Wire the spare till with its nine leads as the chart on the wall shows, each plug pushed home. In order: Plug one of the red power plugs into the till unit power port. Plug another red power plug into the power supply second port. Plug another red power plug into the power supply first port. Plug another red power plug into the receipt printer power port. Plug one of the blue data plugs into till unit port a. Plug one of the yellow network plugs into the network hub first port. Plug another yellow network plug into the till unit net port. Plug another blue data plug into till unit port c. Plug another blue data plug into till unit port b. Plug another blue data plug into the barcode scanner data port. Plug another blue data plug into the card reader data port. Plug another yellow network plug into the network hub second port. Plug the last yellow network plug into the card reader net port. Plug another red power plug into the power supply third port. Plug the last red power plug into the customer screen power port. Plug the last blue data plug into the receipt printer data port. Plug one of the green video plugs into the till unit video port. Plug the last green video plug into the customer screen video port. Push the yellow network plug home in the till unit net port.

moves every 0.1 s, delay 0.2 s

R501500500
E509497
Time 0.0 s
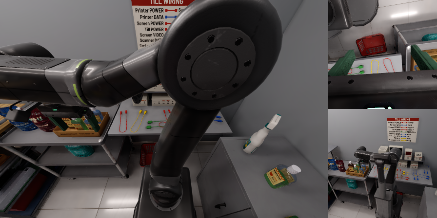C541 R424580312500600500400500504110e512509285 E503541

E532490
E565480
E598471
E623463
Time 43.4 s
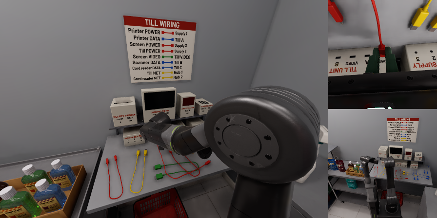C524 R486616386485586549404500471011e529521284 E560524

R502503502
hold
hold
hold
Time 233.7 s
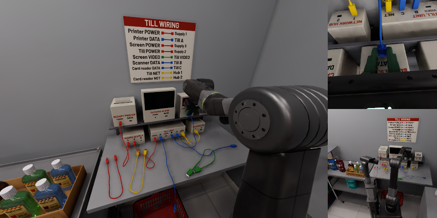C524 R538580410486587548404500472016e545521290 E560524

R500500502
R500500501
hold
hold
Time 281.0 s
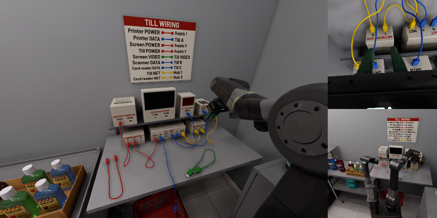C524 R565579391486586549404500473032e551517276 E560524

R469526459
R469526460500501500500
R469526460
R468525459
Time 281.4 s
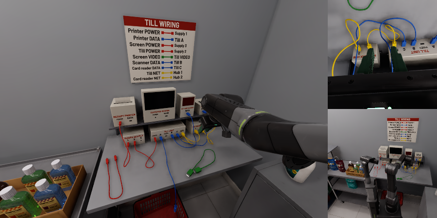C524 R549592371487586549403500475032e550516253 E560524

R467524459499501500500
R466523459
R466522460
R466521460
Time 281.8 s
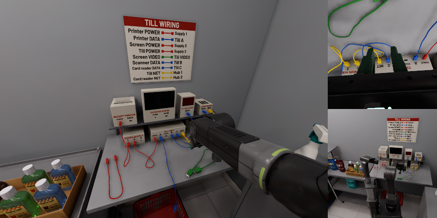C524 R534603353489586549403501476032e556517240 E560524

R465521460500501501500
R464520460
R467522465
R472524475
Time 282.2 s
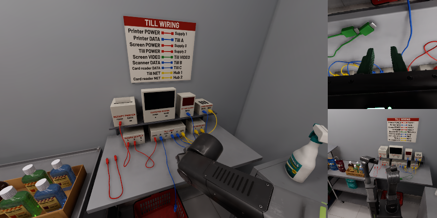C524 R521611337489586549403501477032e564518236 E560524

R480525489
R489524503
R496517508
R500507505499500500500
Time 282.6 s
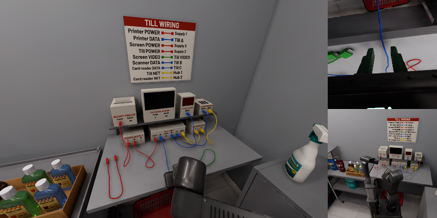C524 R510623329489586549403500477032e564517245 E560524

hold
hold
hold
R500500500
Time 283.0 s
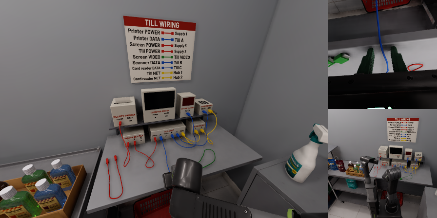C524 R510625330489587549403500477032e561517247 E560524

R500500500500500500475
hold
hold
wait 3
R501500500500500500497
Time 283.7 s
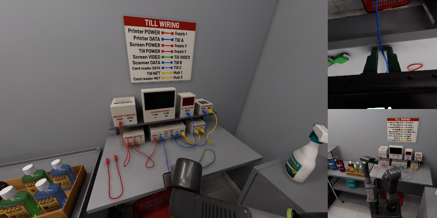C524 R510625330489587549403500477006e561517247 E560524

hold
R501500500500500500505
hold
R500497500
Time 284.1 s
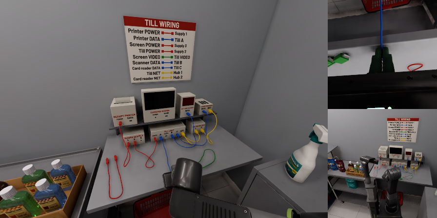C524 R510625330489587549403500477002e561517247 E560524

R500489502
R499479504
R499470506500500501497
R499465507
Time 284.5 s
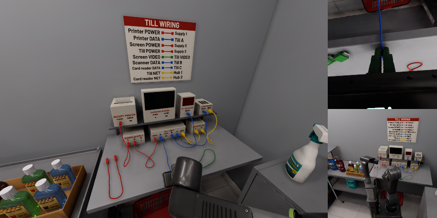C524 R510621331489587549403500477004e564517244 E560524

R499463508
R498463509500500499508
R497464512
R496465515
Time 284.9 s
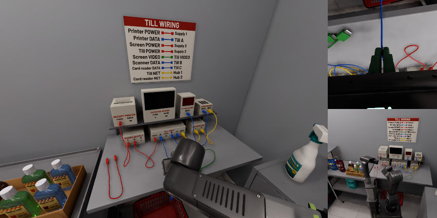C524 R509606334488587548403500477002e568518240 E560524

R496465516
R496466517
R495466518
R495468520
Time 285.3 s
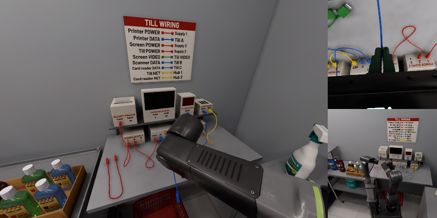C524 R507590341489587548403500477003e566518241 E560524

R494474525
R493479530
R495483532500503500500
R502489530501506501500
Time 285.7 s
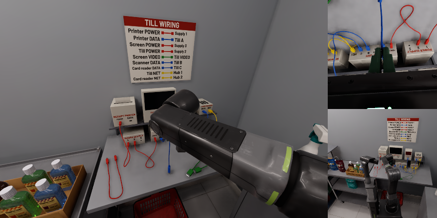C524 R504577351489587548403500477003e558516247 E560524

R516503518501512500500
R527515506501517500500
R530523500501517500500
R528527499500514500500
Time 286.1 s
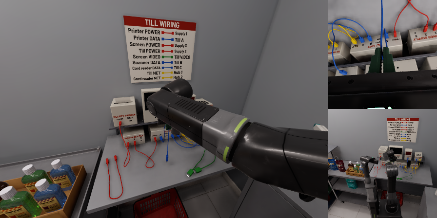C524 R507576361495587549400500490003e554516251 E560524

R525530499500512500500
R523531499500511500500
R522532499500510500500
R521532499500509500500
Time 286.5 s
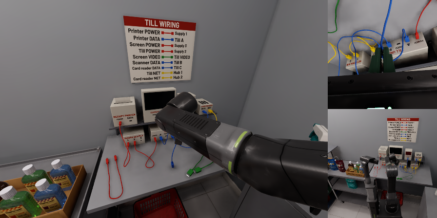C524 R519588361505587550401500511003e553516251 E560524

R521532499500509500500
R521532498500510500500
R521532498500510499500
R521532499500509499500
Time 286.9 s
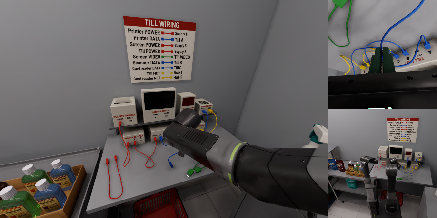C524 R528603361513587548403500526003e551516255 E560524

R521531499500509500500
R519528499500508500500
R515523499500507500500
R511517499500505500500
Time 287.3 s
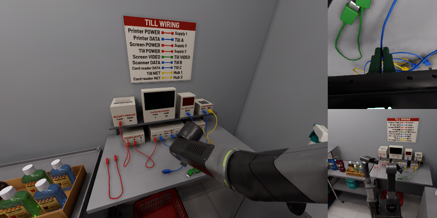C524 R537617361520587546408500539003e547516262 E560524

R506508499
hold
hold
hold
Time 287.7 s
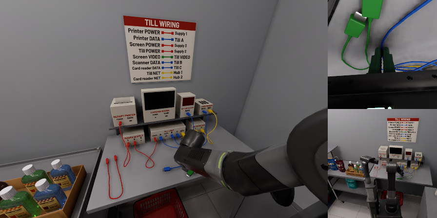C524 R541623361522587544410500545003e546516265 E560524

hold
R501500500
hold
hold
R501500500500501500530
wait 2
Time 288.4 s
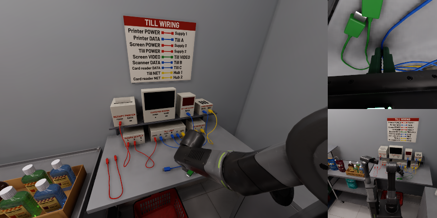C524 R541623361523587544411500545003e545516265 E560524

R501499499
hold
hold
hold
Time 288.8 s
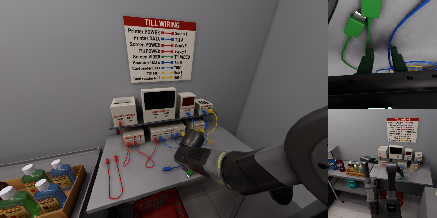C524 R541623361523587544411500545033e546516265 E560524

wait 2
R500491498
R498477494
R490469492501499500500
R479469491500498500500
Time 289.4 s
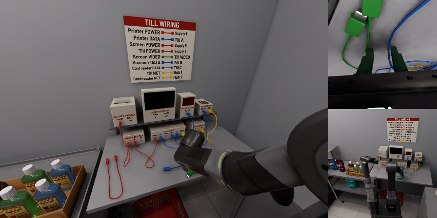C524 R541620360523587544411500545033e547516261 E560524

R464478492500497500500
R451490492500495500500
R445497491500494500500
R444499490500493501500
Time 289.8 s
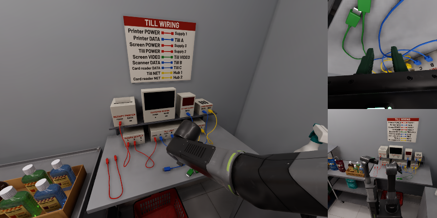C524 R528609356521586546409500542033e549516257 E560524

R444500488499492501500
R444500486499492500500
R444499483500491500500
R445499482500490501500
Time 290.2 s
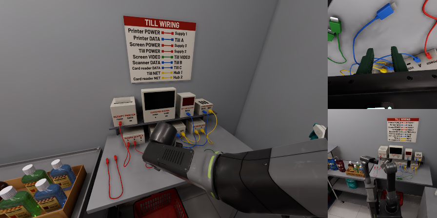C524 R506608352517587547406500533033e546516260 E560524

R446499481500490501500
R447499479500491501500
R447499478499491501500
R447499478499491501500
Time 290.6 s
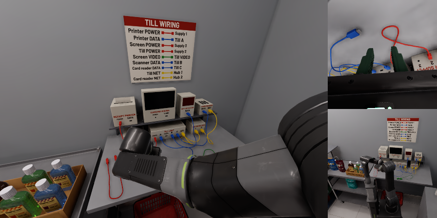C524 R482608344510586549402500520033e539516263 E560524

R446500480500491500500
R445500483500491500500
R448502498500491501500
R454505517500492501500
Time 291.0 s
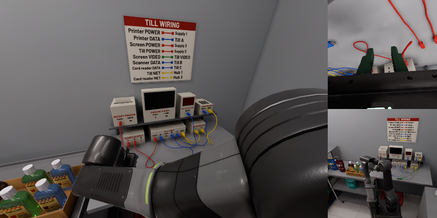C524 R455607334503586550400501505033e524519265 E560524

R464508533499493501500
R476509543500494501500
R487508542500495501500
R492507532500497500500
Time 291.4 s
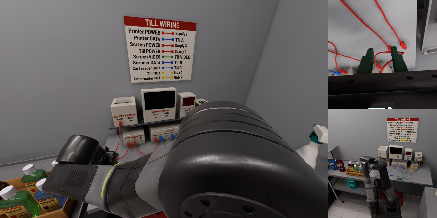C524 R438609340498587550400500495033e513523270 E560524

R496504520501498500500
hold
hold
hold
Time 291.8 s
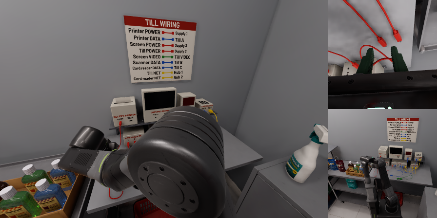C524 R433613354495587550401501489033e506527277 E560524

hold
hold
hold
hold
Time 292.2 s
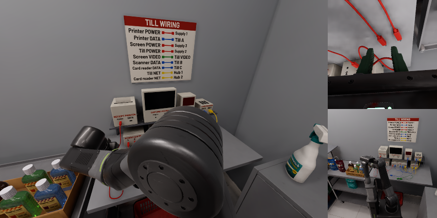C524 R432613354495587550401500489033e506527277 E560524

R501501501
R501508505
R501516509
R501520511
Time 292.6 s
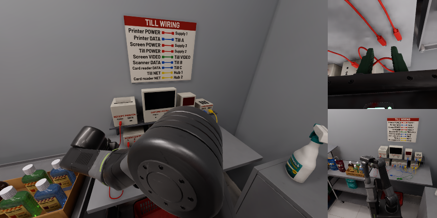C524 R432613354495587550401500489033e505527277 E560524

R500520512500501501500
R500516510
R501512507
R501506503500500500500
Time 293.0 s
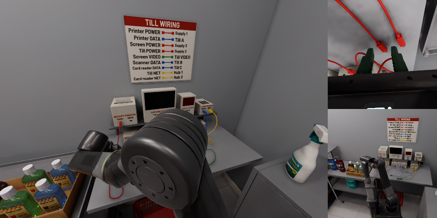C524 R432621359495587550401500490033e502530281 E560524

hold
hold
hold
hold
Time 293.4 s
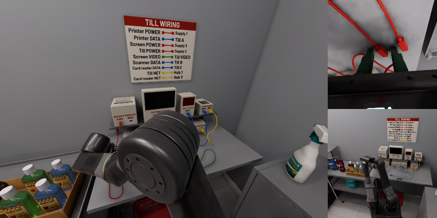C524 R432625361495587550400500490033e500532282 E560524

hold
R502499500
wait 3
R501499500500500500490
R501499500500500500490
R502499500500500500490
R502499499500500500490
R501499499500500500477
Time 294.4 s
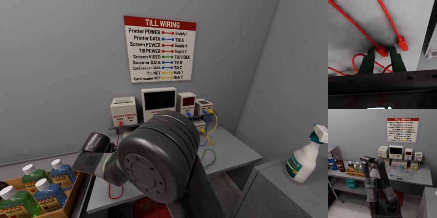C524 R432625361495587550400500490023e500532282 E560524

hold
hold
hold
R503494494
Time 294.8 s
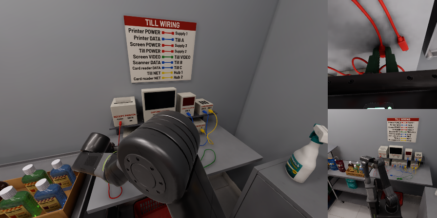C524 R432625361495587550400500490011e500532282 E560524

R506485483500499500500
R510476470500498501500
R514472457500497501500
R518471450500496500500
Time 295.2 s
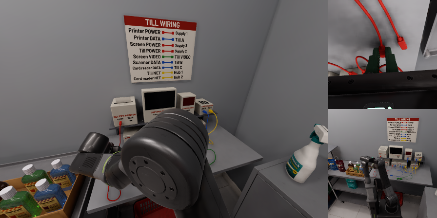C524 R434619354494587550401500489011e505528277 E560524

R520471448500496499500
R525469453500495500500
R533467460499495500500
R543468473499495500500
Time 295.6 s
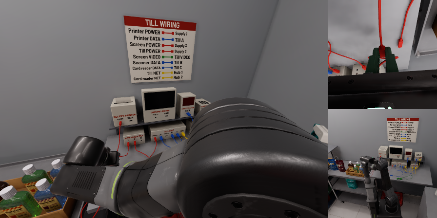C524 R443606332490586550402500482011e524519265 E560524

R552472491500495499500
R554477510500495499500
R551481527500496500500
R538486542500498500500
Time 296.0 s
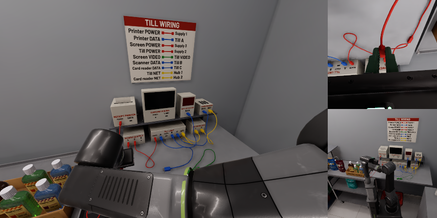C524 R463594328487586549404500474011e548516257 E560524

R522491554
R506501560
R494514560
R489527556
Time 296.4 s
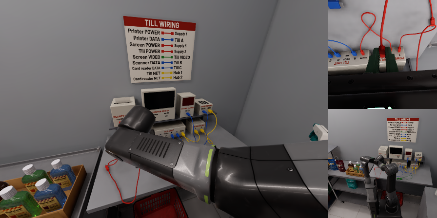C524 R473590349485587548404499472011e545516259 E560524

R488537550
R489542544
R490542540
R492537533
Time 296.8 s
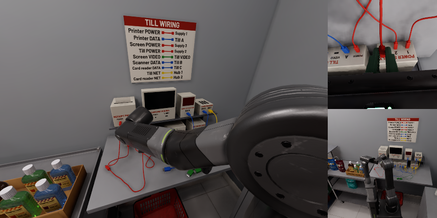C524 R469603369486587548404500472011e532518271 E560524

R494529524
R497519515
R500508507
hold
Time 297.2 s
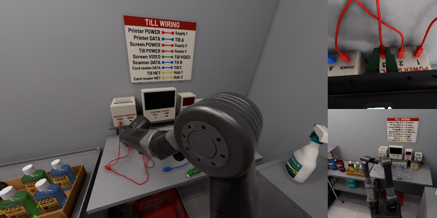C524 R465618382486586548404500472011e520525286 E560524

hold
hold
R500498500
R500497500
R499498503
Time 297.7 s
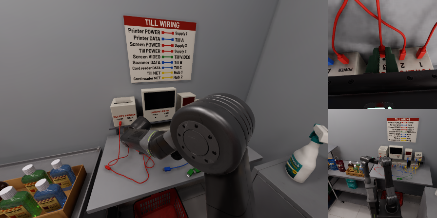C524 R465619382486586549404500472011e519525287 E560524

R499499506
R499499508
R499499508
R498499509
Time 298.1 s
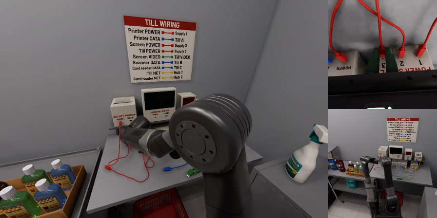C524 R464618384486586548404500472011e518526288 E560524

R498498511
R498498509
R499498507502499501500
R500498503
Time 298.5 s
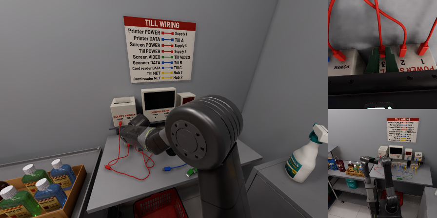C524 R463618387487587547404500472011e517527291 E560524

R500498501
hold
hold
R501499500500500500500
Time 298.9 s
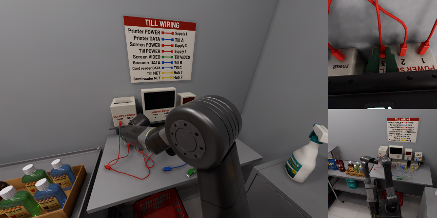C524 R463619387486587547404500472011e517527290 E560524

hold
hold
hold
R501499499
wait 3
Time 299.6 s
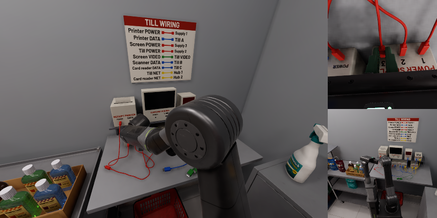C524 R463618386486587548404500472011e517526290 E560524

R501499499500500500517
hold
hold
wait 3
R502497498
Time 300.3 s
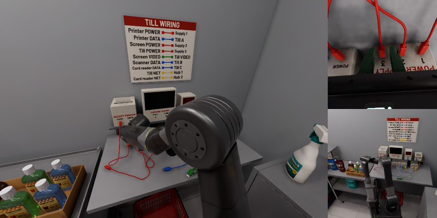C524 R463618386486587548404500472028e517526290 E560524

R504489489501499501500
R506480478501498501500
R508473467501495501500
R509471459500491500500
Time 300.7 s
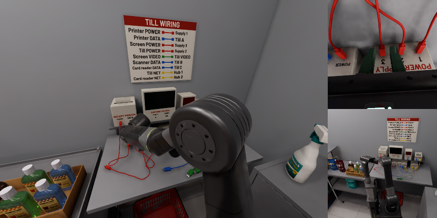C524 R465614381485586548404500470028e521524285 E560524

R513475453499488500500
R515482450499487500500
R513493447500486500500
R505503446500484500500
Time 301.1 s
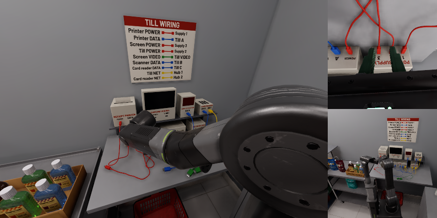C524 R470603362477586545411500455028e536517269 E560524

R490509450499484500500
R475512456499484500500
R461512464499485500500
R453509471499486500500
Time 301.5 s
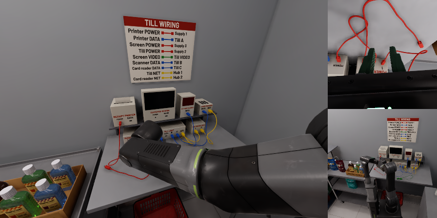C524 R467606342468586540422500438028e544516260 E560524

R448506478499487500500
R449505488500490500500
R457508510500494500500
R468510528
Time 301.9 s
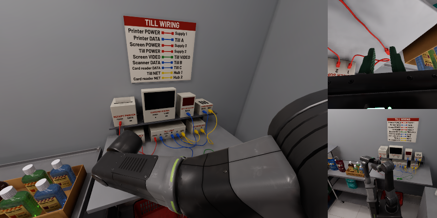C524 R444610330461587532437501422028e534517264 E560524

R479509531
R487506523
R494503511
hold
